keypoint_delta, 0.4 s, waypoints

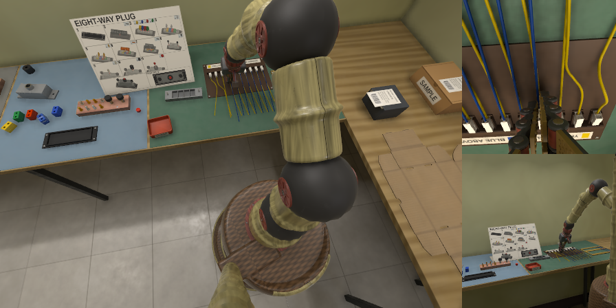R -3 702 716, -8 88 46, -99 -1 -16, 1. Base. Camera 736, 0 91 42, 100 0 0

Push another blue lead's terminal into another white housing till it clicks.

R497503505497500499506500501 B500500500
